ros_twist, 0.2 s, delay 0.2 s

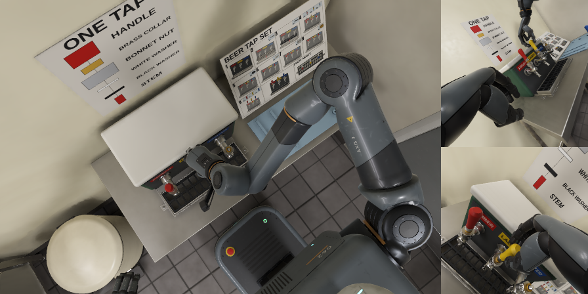R 468 -2 1061, 1 -1 -100, 99 10 1, 26, tips 17 25 124, 25 68 124, 6 68 125, -13 40 66. L 330 371 976, 37 -39 -84, -61 59 -54, 22, tips 17 -27 123, 25 -66 124, 6 -66 125, -14 -66 121. Base. Camera 316 44 2107, 15 -13 -98, -65 -76 0

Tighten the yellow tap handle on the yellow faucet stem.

right_twist: {linear: {x: -0.001, y: -0.001, z: 0.001}, angular: {x: 0.00, y: 0.00, z: 2.11}}
right_gripper: {position: 0.026}
right_thumb: {thumb_x: 0.000, thumb_y: 0.000, thumb_z: 0.000}
right_index: {index_x: 0.000, index_y: 0.000, index_z: 0.000}
right_middle: {middle_x: 0.000, middle_y: 0.000, middle_z: 0.000}
right_ring: {ring_x: 0.000, ring_y: 0.000, ring_z: 0.000}
left_twist: {linear: {x: 0.000, y: 0.000, z: 0.000}, angular: {x: 0.00, y: 0.00, z: 0.00}}
left_gripper: {position: 0.022}
left_thumb: {thumb_x: 0.000, thumb_y: 0.000, thumb_z: 0.000}
left_index: {index_x: 0.000, index_y: 0.000, index_z: 0.000}
left_middle: {middle_x: 0.000, middle_y: 0.000, middle_z: 0.000}
left_ring: {ring_x: 0.000, ring_y: 0.000, ring_z: 0.000}
cmd_vel: {linear: {x: 0.000, y: 0.000}, angular: {z: 0.00}}
